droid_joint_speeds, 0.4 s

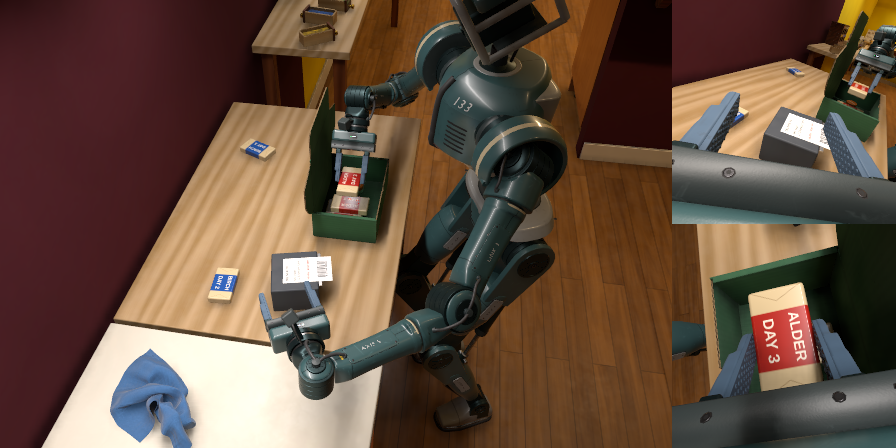R joints 9 44 -22 139 -119 79 -14, 330 -108 121, 24 59 -77, 93 -37 1, 54. L joints 44 37 -10 48 -60 100 -87, 549 306 199, 13 -99 -6, -99 -13 0, 82. Torso joints 401. Base. Camera 576 1093 1147, -12 -71 -70, -98 19 -2

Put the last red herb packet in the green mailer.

[-0.21, 0.01, -0.07, -0.12, -0.15, -0.22, -0.18, 0.53, 0.00, 0.00, 0.00, 0.00, 0.00, 0.00, 0.00, 0.25, 0.000, 0.000, 0.000, 0.000]
